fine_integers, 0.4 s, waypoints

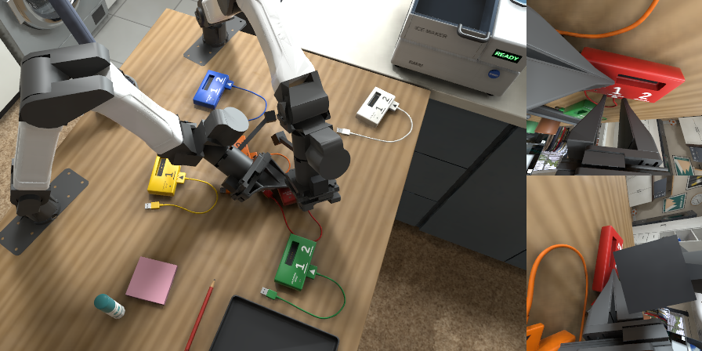R 457 27 908, 91 5 -42, 41 3 91, 0. L 509 10 901, 37 -30 -88, 62 78 -1, 25. Camera 622 -347 1680, -25 41 -88, 84 55 2
45678,2706,90785,14798,15694,10064,0,50868,1028,90068,8804,25190,-2312,2513

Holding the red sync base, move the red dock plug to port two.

45661,2845,90621,14881,15937,10142,0,55385,-1896,93736,8145,22961,-2884,2078
